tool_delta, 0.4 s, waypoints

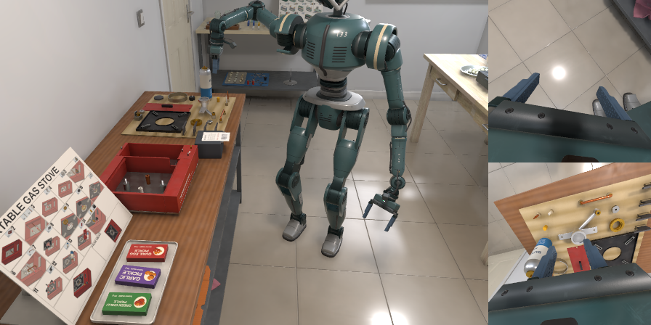R -146 589 1823, -9 100 1, -12 0 -99, 52. L 599 1150 1305, -42 84 -34, -60 2 80, 110. Base. Camera 1618, 0 53 85, 100 1 0

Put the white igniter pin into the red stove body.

R551441624500510500472 L500500500
